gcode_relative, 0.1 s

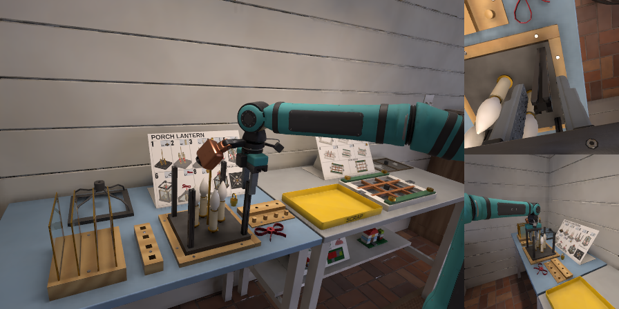R 591 159 197, 0 0 -100, -96 26 0, 33. Base. Camera 78 728 555, 69 -65 -31, -67 -74 7

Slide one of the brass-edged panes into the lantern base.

G91 G1 X2.9 Y7.1 Z17.9 A0.4 B-0.4 C-1.5 S21.8
